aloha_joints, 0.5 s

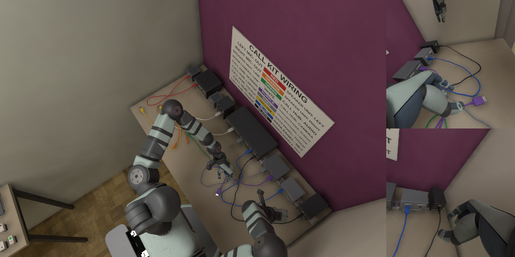R joints 137 9 32 128 54 16 61, 477 -183 208, 17 16 -97, 71 -71 1, 17, tips 12 19 104, 13 60 105, 6 37 63, -8 34 56. L joints 112 35 31 114 4 -10 -56, 385 85 101, -43 -21 -88, -64 76 14, 20, tips 13 -17 104, 13 -62 105, 6 -37 62, -9 -34 55. Torso joints 807. Base. Camera 181 -154 1411, 16 39 -91, 84 -54 -9
[1.950, 0.611, 0.538, 1.993, 0.069, -0.179, -0.980, 0.25, 0.013, -0.017, 0.104, 0.013, -0.062, 0.105, 0.006, -0.037, 0.062, -0.009, -0.034, 0.055, 2.400, 0.162, 0.566, 2.228, 0.937, 0.273, 1.066, 0.21, 0.012, 0.019, 0.104, 0.013, 0.060, 0.105, 0.006, 0.037, 0.063, -0.008, 0.034, 0.056, 0.807, 0.000, 0.000, 0.000]

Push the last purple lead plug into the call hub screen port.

[1.785, 0.536, 0.531, 1.828, -0.076, -0.388, -1.258, 0.25, 0.013, -0.017, 0.104, 0.013, -0.062, 0.105, 0.006, -0.037, 0.061, -0.009, -0.034, 0.055, 2.401, 0.161, 0.567, 2.230, 0.938, 0.273, 1.068, 0.21, 0.013, 0.019, 0.104, 0.013, 0.060, 0.105, 0.006, 0.037, 0.063, -0.008, 0.034, 0.056, 0.807, 0.000, 0.000, 0.000]
